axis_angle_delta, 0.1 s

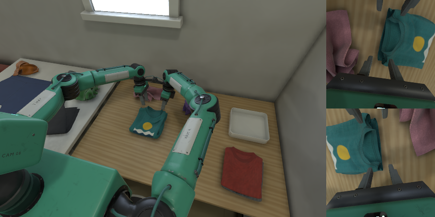R 712 -75 70, -22 17 -96, 98 0 -22, 43. L 715 54 70, -22 -17 -96, -97 0 22, 43. Base. Camera 59 -304 871, 60 22 -77, 28 -96 -5

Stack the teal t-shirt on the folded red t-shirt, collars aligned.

right position: -0.5 0.1 0.4; rotation: 0.04 -1.00 -0.01 1.4; gripper: 4.4
left position: -0.4 -0.2 0.5; rotation: 0.03 -1.00 0.02 1.7; gripper: 4.5
